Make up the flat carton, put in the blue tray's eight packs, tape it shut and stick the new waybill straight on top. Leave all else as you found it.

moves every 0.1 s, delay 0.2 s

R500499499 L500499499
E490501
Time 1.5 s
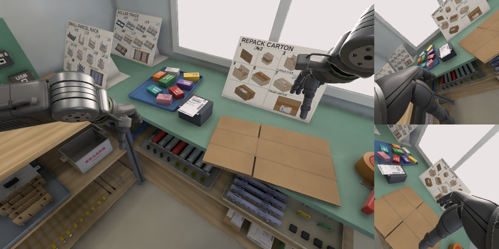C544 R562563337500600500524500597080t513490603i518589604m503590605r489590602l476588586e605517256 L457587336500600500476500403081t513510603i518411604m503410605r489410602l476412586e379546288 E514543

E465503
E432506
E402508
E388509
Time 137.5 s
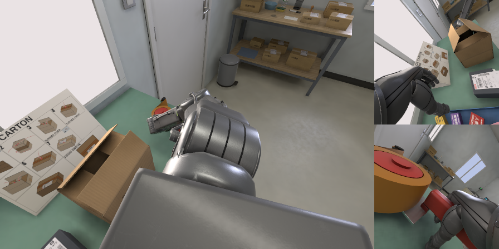C550 R485683403518597518566475571019t502492602i516526579m505523571r493519567l484522566e506594347 L361609250500600500501500400050t513492605i518429605m504429605r490429603l477427592e403572167 E425549

R500469499t497504501i500499499
R501456499i500499498
R501454499t498503500
R501462498
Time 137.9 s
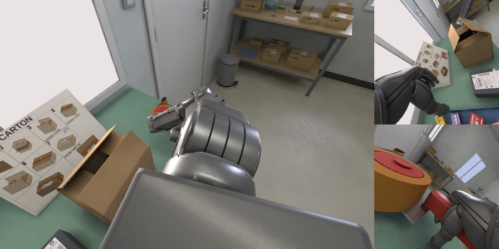C550 R485680403518597518566475571016t499495603i516526579m504523571r493519567l484522566e508591348 L361609250500600500501500400050t513492605i518429605m504429605r490429603l477427592e403572167 E425549

Rt500503501
hold
hold
hold
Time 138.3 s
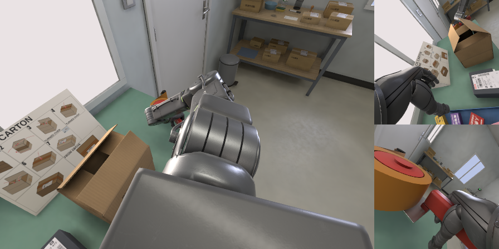C550 R484668403518597518565475571014t497497603i516526578m504523571r493519567l484523566e513582352 L361609250500600500501500400050t513492605i518429605m504429605r490429603l477427592e403572167 E425549

hold
B496498495
Rt499501500 B485493483
B471488468
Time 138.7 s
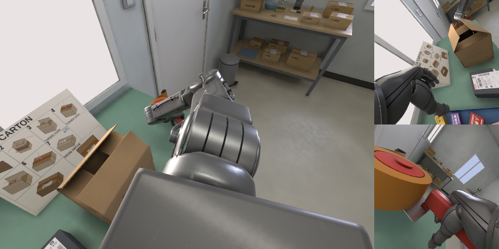C550 R484667403518597517565475571013t497498603i516526578m504523571r493519567l484523566e513581352 L361609250500600500501500400050t513492605i518429605m504429605r490429603l477427592e403572167 E425549

B462485458
B462485459
R504499500501500502500 B472489470
R496498497
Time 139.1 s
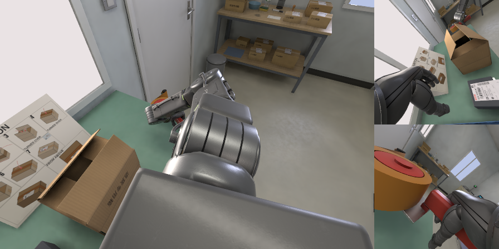C550 R486667403518597518565475571014t497498603i516526578m504523571r493519567l484523566e516581353 L363609250500600500501500400050t513492605i518429605m504429605r490429603l477427592e406571166 E425549

R490496495
Rt498503500
Rt497504500
R505499501501500502500t496504500
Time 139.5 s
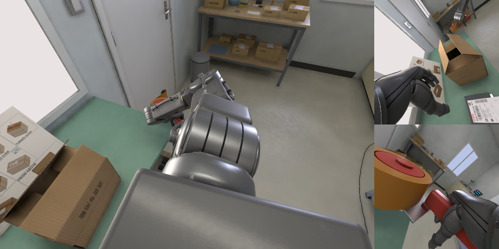C550 R482667402517597517566476571014t497498603i516526578m504523571r493519567l484523566e509582352 L359608249499600500502500400050t513492605i518429605m504429605r490429603l477427592e400572166 E425549

Rt498503500
hold
Rt500503501l503501496
hold
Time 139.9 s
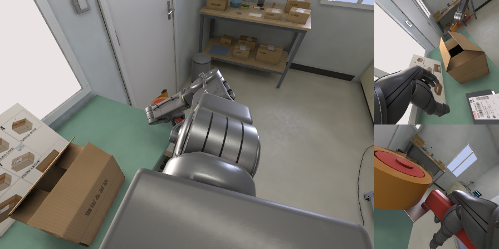C550 R485668403517597518566475571013t495499603i516526579m504523571r493519567l484523566e514581353 L362609250500600500501500400050t513492605i518429605m504429605r490429603l477427592e403571166 E425549

R497497498
hold
hold
hold
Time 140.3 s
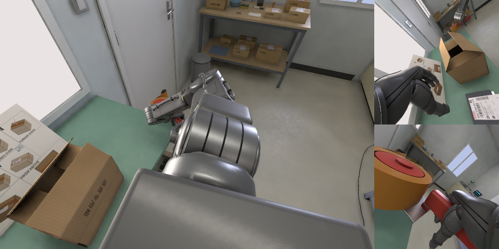C550 R484667403517597518566475571012t496500603i516526578m504523571r493519567l484523566e514581353 L361609250500600500501500400050t513492605i518429605m504429605r490429603l477427592e403572167 E425549

hold
E511501
E536503
E571505
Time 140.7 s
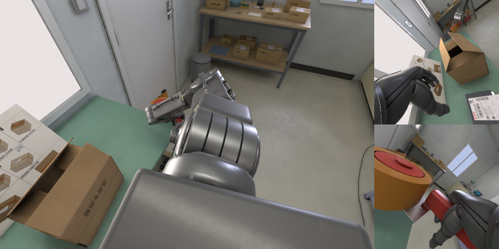C550 R484667403517597518566476571011t496500603i516526578m504523571r493519567l484523566e513581352 L361609250500600500501500400050t513492605i518429605m504429605r490429603l477427592e403572167 E425549

E604508
E626510
E633510
E623509
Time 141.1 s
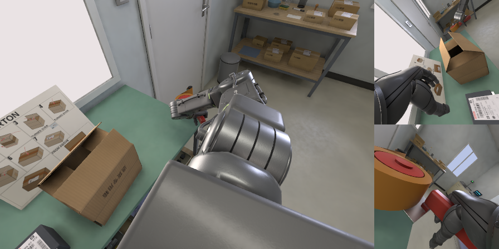C551 R523667401521597513580475555011t496500603i516526578m504523571r493519567l484523566e540581346 L368609279500600500479500402050t513492605i518429605m504429605r490429603l477427592e391571189 E438550

E598507
E561505
hold
hold
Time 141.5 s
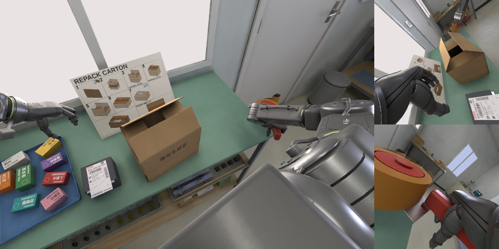C553 R603666365525597502597475508011t496500603i516526578m504523571r493519567l484523566e590580308 L408608336500600500433500425050t513492605i518429605m504429605r490429603l477427592e383571246 E468553

hold
hold
hold
hold
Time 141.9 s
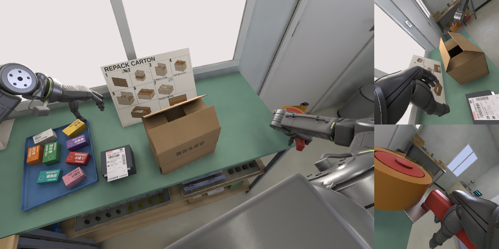C553 R616666353525597499597475498011t496500603i516526578m504523571r493519567l484523566e598580298 L420608344500600500426500433050t513492605i518429605m504429605r490429603l477427592e385570258 E474553

R490498521501485506500 L523502501499486492500t500504499i500496500m500496500r500496500l500498500
R480497542501471511500 L548505503498472485500t500510499i500490500m500490500r500490500l500494499
R472493560502458513500 L569508505498461479500t500515499i500486499m500485500r500487499l500490497
R468487565504452512500 L577509506498457476500t500515499i500489500m500485500r500487499l500490495
R467479564506450509500 L580509506498455475500i500493500
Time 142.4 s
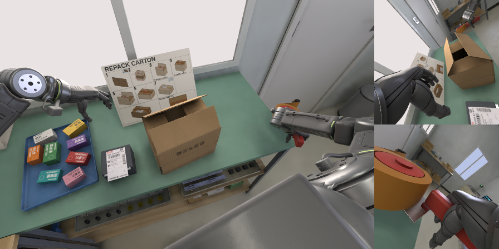C553 R612666363516599503597484520011t496500603i516526579m504523571r493519567l484523566e597580299 L431609346511599499443506418068t513501604i518420606m504420605r490420603l477421590e387573258 E474553

R466470561507449506500 L581509505498455474500i500495499r500494500l500494497
R466462557509449502500 L582509504498455474500l499495497
R466456553512449498500 L578508504499457475500
R468450549514449495500 L559505503500466481500
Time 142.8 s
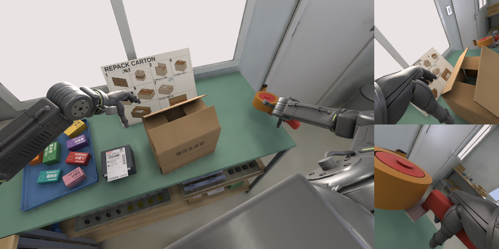C553 R603661381505599511578490561011t496500603i516526579m504523571r493519567l484523566e597577300 L454612348532595505484511402081t513510603i518412605m504411605r490411602l477416588e391580260 E474553

R469446544516450493500 L537502501500478487500
R470442540517451490500 L517500499l499497498
R469439535519452488500
R469437532521453487500
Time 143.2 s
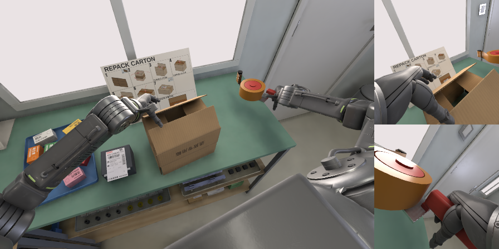C553 R593647398501597525534476591011t496500603i516526579m504523571r493519567l484523566e598572301 L472614349546587518521509403081t513510603i518411604m504410605r490410602l477415587e404593263 E474553

R471436528522454486500
R472436524523455485500
R472437520524457484500
R472438515525458483500e494494511
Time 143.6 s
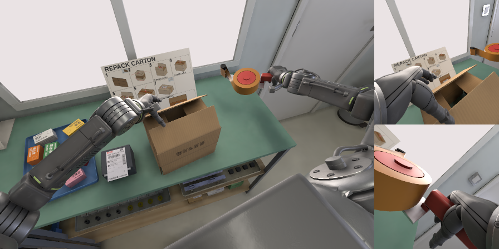C553 R584628409499590544482456588011t496500603i516526578m504523571r493519567l484523566e600567302 L473614349547586519523509403081t513511603i518411604m504410605r490410602l477415587e407594263 E474553

R471440511527459483500
R470441506529460483500
R469444502530461483500l503501496
R467448496531462484500
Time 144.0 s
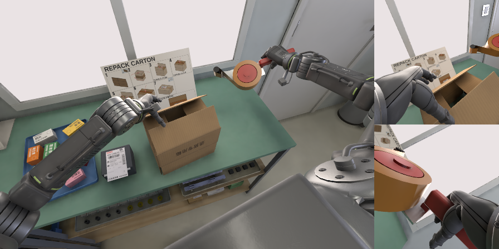C553 R574607416490573567434445550012t496500603i516526578m504523571r493519567l484523566e598565305 L473614349547586519523509403081t513511603i518411604m504410605r490410602l477415587e406594263 E474553

R466452491532463484500
R464458484534465485500
R463463477536466486500
R461469469538467488500
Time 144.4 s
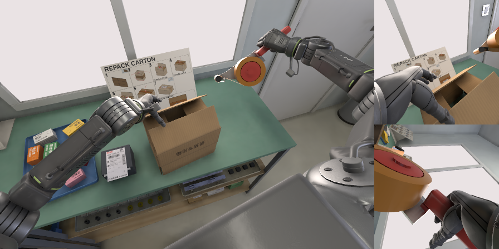C553 R565593416474554580414449506011t496500603i516525578m504523571r493519567l484524566e596565308 L473614349547586519523509403081t513511603i518411604m504410605r490410602l477415587e406594263 E474553

R460476462539468489500
R460483453541470491500
R462489450540472493500
R472493459530480496500
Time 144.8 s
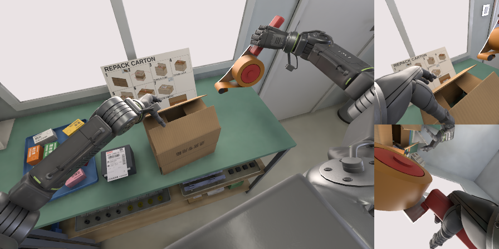C553 R552583408451525584414471459011t496500603i516525577m505523571r493519567l484524566e595566309 L473614349547586519523509403081t513511603i518411604m504410605r490410602l477415587e407594263 E474553

R484495474517488498500
Ri499499498m500500495
R497498495i499499496
Ri498499496m500500495
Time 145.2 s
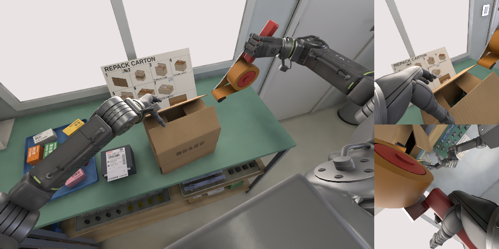C553 R544581397436503577424492436011t496500603i516525577m505523570r493519566l484524566e597566306 L473614349547586519523509403081t513511603i518411604m504410605r490410602l477415587e407594263 E474553

Rm500500495
R499498497499499500500
hold
R499498497499500499500 L499499497
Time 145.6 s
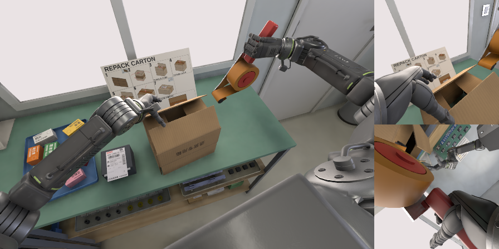C553 R543581396435503576424492435011t495500603i514524574m505524569r493519566l484524566e597567306 L473614349547586519523509403081t513511603i518411604m504410605r490410602l477415587e407594263 E474553

R499498497499500499500
hold
hold
hold
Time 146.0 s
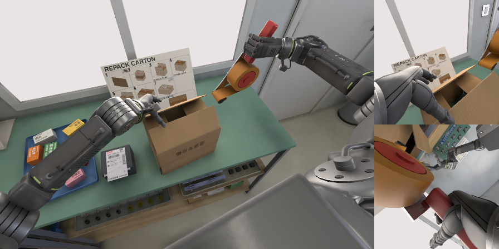C553 R543581396434504575425492435011t495500603i514524574m505524569r493519566l484524566e597566306 L473614349547586519523509403081t513511603i518411604m504410605r490410602l477415587e406594263 E474553

R497509496499500497500 L498511497
R493520495499500494500 L497524497501499500500
R490529494499500492500 L497536496
R488532493499500491500 L497540496e505514490
R488531493499500493500 L497538496
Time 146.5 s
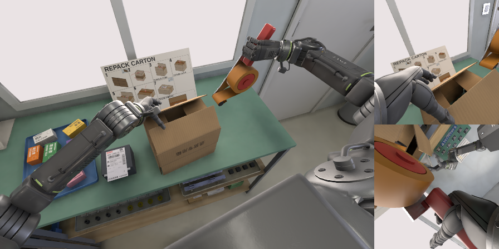C553 R542585396434506575424494435011t495500603i514524574m505524569r493519566l484524566e597567306 L473618349547586519523509403081t513511603i518411604m504410605r490410602l477415587e407595262 E474553

R488530492499500494500 L498534496
R489527492 L498530497
R489524493 L499528498
R488519493 L499523498t497498500r498502501
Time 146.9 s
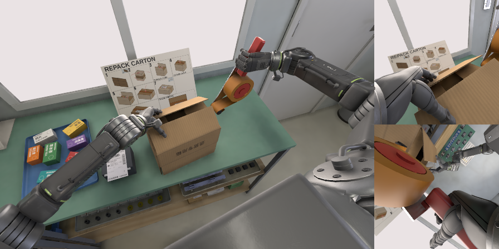C553 R538595395435511575424499435011t495500603i514524574m505524569r493519566l484524566e596569307 L472629349547586520524509403081t515512603i518411604m504410605r490409602l477415587e408600259 E474553

R486514492 L500519498
R483507491 L500514498t495498500m499501500r497503501
R481501490 L500511499t494498500
R480497489 Lt493498500r496504501
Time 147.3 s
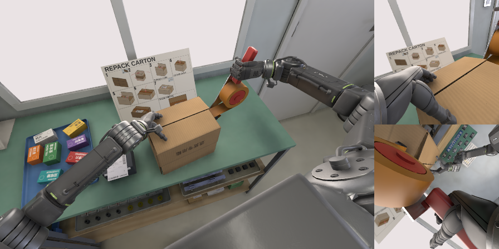C553 R534602393435512575424500435011t495500603i514524574m505524569r493519566l484524566e595573307 L472635349547586520523510403081t516511603i518411604m504410605r492408601l477415587e409602258 E474553

R480495489 Lr496504502
R479494489i499499498 Lt493498500
R480494489 Lt492498500r495504502
R485496492t501503501 Lr495505502
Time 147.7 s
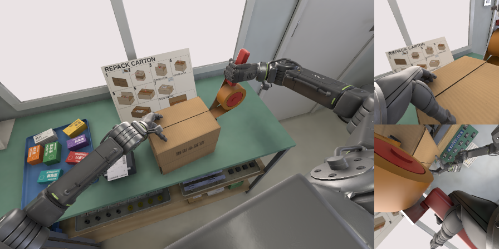C553 R529602390435512575424500435011t495500603i514524573m505523569r493519566l484524566e596572306 L472635349547586520524510403081t515511603i518411604m503411605r492408601l477415587e409602258 E474553

R491497495i500500499 Lt492498500r495505502
Rt502504501 Lt491497500r495505502
Lt491496500
L499507498499500500500r495505501
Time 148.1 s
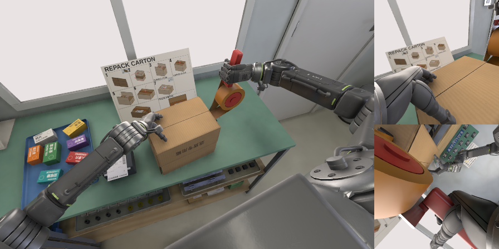C553 R524601388435512575424501435012t494499602i514524572m505523568r493519566l484525566e596572305 L472635349547586520524510403081t515511603i518411604m503411605r491409602l477414587e409602258 E474553

Lt491495500
Lr495506501
Lt491494500
Lr495507502
hold
Lt490495500
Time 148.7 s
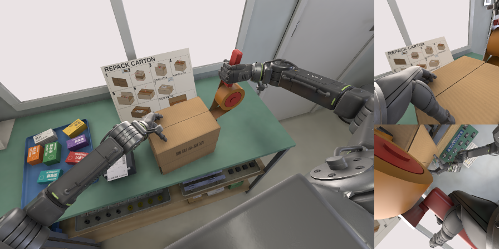C553 R524601388435512575424501435009t496501603i514524572m505523568r493519565l484525566e596572305 L472635349547586520523509403081t514510603i518411604m503411605r490408601l477414587e409602258 E474553

Lr496509503
hold
hold
Lt491495500r496510503
Lt492495500
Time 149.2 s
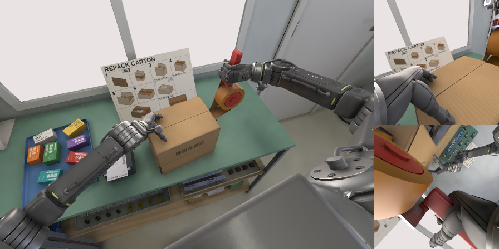C553 R524601388435512575424501435009t496501603i514524572m505523568r493519565l484525566e596572305 L472635349547586520523509403081t514510603i518411604m503411605r490408601l477413586e409602258 E474553

hold
Lt493495500
Lr496511503
Lt494495500
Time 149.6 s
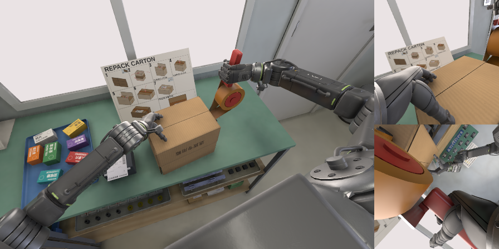C553 R524601388435512575424501435009t496501603i514524572m505523568r493519565l484525566e596572306 L472635349547586520523509403081t514510603i518411604m503411605r490408602l476413586e409602258 E474553

R498499498 Lt494496500r496512503
R493497496 Lt496498500r497510503
R487495493 Lt498497502i500502501m500501501r499504501
R482492491 Lt498492503i499505502m500503501r499502501
R480491489 Lt498486503i499507502m500504501r499501500
R484493491 Lt497488502m500503500
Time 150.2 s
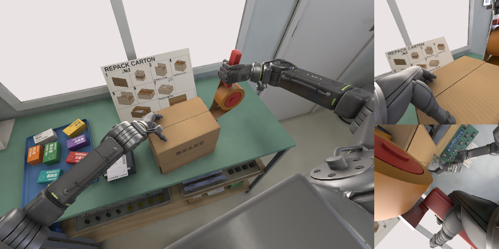C553 R522600387435512575424501435010t496501603i514524572m505523568r493519566l484525566e596571305 L472635349547586520523510403081t515511603i518412604m503411605r491409602l476413586e409602258 E474553

R490495494 Lt497492502i500501500m500501500
Lt497494502i500497500m499500500
Lt497496501i500496499
Lt497497501i500497499m500499500
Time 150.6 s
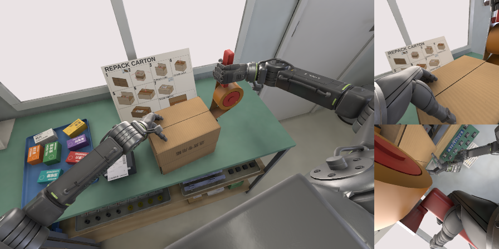C553 R519598385435512575424502434011t495500603i514524572m505523568r493519566l484525567e597570305 L472635349547586519523509403081t516509604i517418606m504412605r492407601l476413586e409602258 E474553

Lt497499500i500498499
hold
R496498497 Lt497500500
R492497495
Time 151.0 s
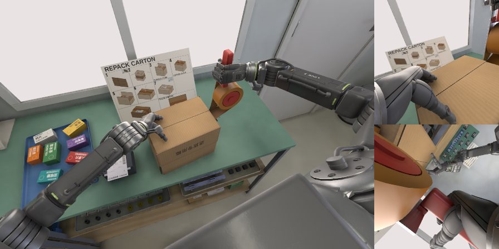C553 R518598385435512575425502434011t495500603i514524572m505523568r493519566l484525567e597570305 L472636349547586520523509403081t516509604i517416606m504412605r492408601l476413586e409602258 E474553

R487495493 Li500496499
R484494492 Lm500499500
R484493492
hold
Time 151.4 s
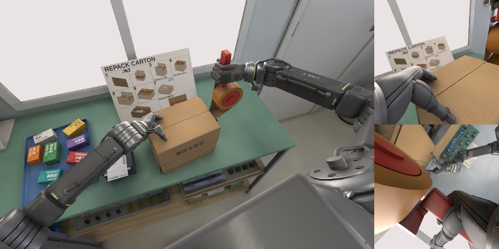C553 R516598384435512575425502434011t495500602i514524572m505523568r493519566l484525567e597570305 L472635349547586520523509403081t516510604i517415605m504412605r492408601l476413586e409602258 E474553

hold
R496498497 Lt497500500
Rt502504501
hold
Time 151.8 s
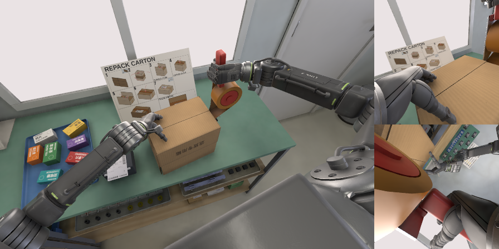C553 R513596383435513575425503434012t495499602i514524572m505523569r493519566l484526567e597570305 L472635349547586520523509403081t516510604i517412605m504411606r492408601l476413586e409602258 E474553

hold
R497493499
R496487499498501502500
R496480498
R496477498 Li500499500
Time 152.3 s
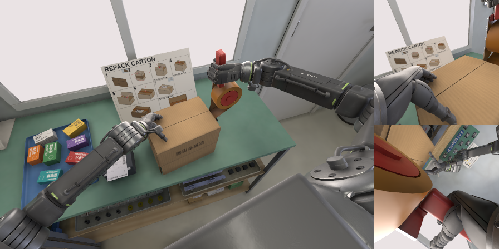C553 R513596382435513575425503434012t495499602i514524572m505523569r493519566l484526567e597570305 L472635349547586520524509403081t516510604i517412605m504411606r492408601l476413586e409602258 E474553

R496476498498501501500
R496477498499501501500
R496479498499501500500
R496482498500501500500
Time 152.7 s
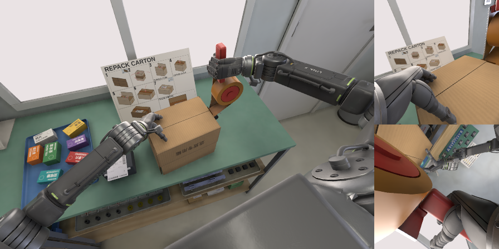C553 R513590382435513575425503434011t495500602i514524572m505523569r493519566l484526567e598567305 L472635349547586520524509403081t516510604i517412605m504411606r492408601l476413586e409602258 E474553

R495483497501501498500
R494485497502501495500
R495488497
Rt499501500
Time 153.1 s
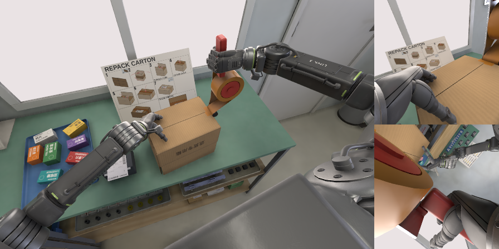C553 R512584382435514575425505434010t496501603i514524572m505523568r493519565l484525567e599564305 L472636349547586520523509403081t516510604i517412605m504411606r492408601l476413586e409602258 E474553

Rt497502500
R499498499500500499500t496503500
Rt496504500
Rt498505500r499499493
